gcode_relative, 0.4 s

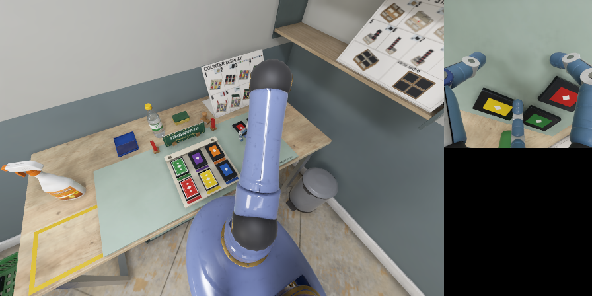R 442 -298 62, 1 1 -100, 100 -2 1, 93, tips 0 -55 147, 47 27 146, -47 27 146. Base. Camera 5 116 780, 52 -28 -81, -47 -88 0

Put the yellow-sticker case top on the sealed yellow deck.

G91 G1 X-8.0 Y-85.1 Z-0.8 A0.1 B0.1 C-0.2 S93.0
